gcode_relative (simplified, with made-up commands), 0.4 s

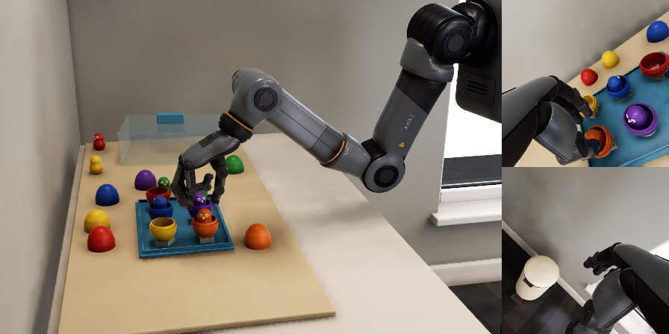R 428 -183 991, 0 0 -100, 100 0 0, 96, tips 17 -13 122, 29 106 123, 6 107 125, -18 107 121. L 105 696 919, 1 1 -100, -9 -100 -1, 33, tips 17 -22 124, 26 -72 125, 6 -72 124, -13 -40 67. Base. Camera -968 1015 1386, 88 -34 -34, -36 -93 -1

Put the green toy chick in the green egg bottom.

T2 G91 G1 X76.0 Y5.1 Z11.7 A-0.4 B1.2 C-5.0 S33.3
